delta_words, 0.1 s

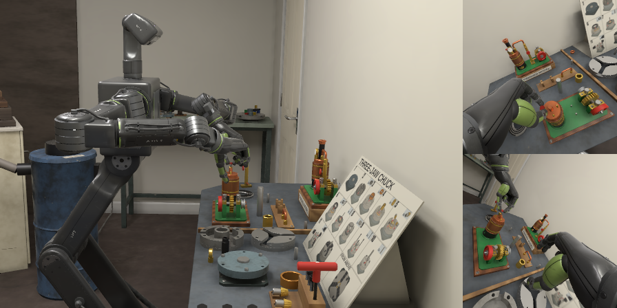R 19 345 1395, 27 91 31, 59 -41 69, 66, tips 15 6 124, 24 87 125, 7 87 125, -10 40 66, -21 39 59. L 9 381 1671, -1 95 -30, -100 -2 -3, 1, tips 16 -36 124, 16 -59 125, 6 -45 65, -10 -42 57, -22 -42 52. Base. Camera 546, 1 21 98, 100 -3 0

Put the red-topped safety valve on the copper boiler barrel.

R right 0 close 1t500500500i500501500m500500500r500500500l500500499 L down 1 tipaway 0 close 1t501494498i501505499m500500500r500500500l500500500 B500500500
